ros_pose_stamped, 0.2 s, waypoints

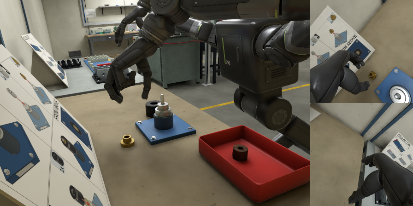R 470 -132 213, 0 0 -100, 100 0 0, 96, tips 15 -12 123, 21 106 124, 4 106 125, -13 107 122, -28 104 102. L 519 290 126, -1 -1 -100, -99 10 1, 45, tips 14 -17 124, 24 -77 125, 6 -77 125, -10 -40 63, -21 -38 57. Camera 545 820 295, -14 -93 -34, -98 17 -7
right_pose: {position: {x: 0.4703, y: -0.1321, z: 0.2128}, orientation: {x: -0.708, y: -0.707, z: 0.002, w: 0.000}}
right_gripper: {position: 0.0960}
right_thumb: {thumb_x: 0.0149, thumb_y: -0.0120, thumb_z: 0.1231}
right_index: {index_x: 0.0211, index_y: 0.1056, index_z: 0.1242}
right_middle: {middle_x: 0.0040, middle_y: 0.1063, middle_z: 0.1253}
right_ring: {ring_x: -0.0125, ring_y: 0.1067, ring_z: 0.1216}
right_little: {little_x: -0.0282, little_y: 0.1043, little_z: 0.1022}
left_pose: {position: {x: 0.5193, y: 0.2905, z: 0.1256}, orientation: {x: 0.670, y: -0.742, z: 0.000, w: 0.004}}
left_gripper: {position: 0.0449}
left_thumb: {thumb_x: 0.0143, thumb_y: -0.0168, thumb_z: 0.1239}
left_index: {index_x: 0.0240, index_y: -0.0766, index_z: 0.1253}
left_middle: {middle_x: 0.0060, middle_y: -0.0768, middle_z: 0.1254}
left_ring: {ring_x: -0.0096, ring_y: -0.0404, ring_z: 0.0627}
left_little: {little_x: -0.0207, little_y: -0.0380, little_z: 0.0572}

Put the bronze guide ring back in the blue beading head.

right_pose: {position: {x: 0.4699, y: -0.1325, z: 0.2130}, orientation: {x: -0.707, y: -0.707, z: 0.001, w: 0.000}}
left_pose: {position: {x: 0.5418, y: 0.3024, z: 0.0870}, orientation: {x: 0.672, y: -0.740, z: 0.000, w: 0.002}}
left_gripper: {position: 0.0447}
left_thumb: {thumb_x: 0.0144, thumb_y: -0.0168, thumb_z: 0.1240}
left_ring: {ring_x: -0.0096, ring_y: -0.0403, ring_z: 0.0640}
left_little: {little_x: -0.0203, little_y: -0.0378, little_z: 0.0577}
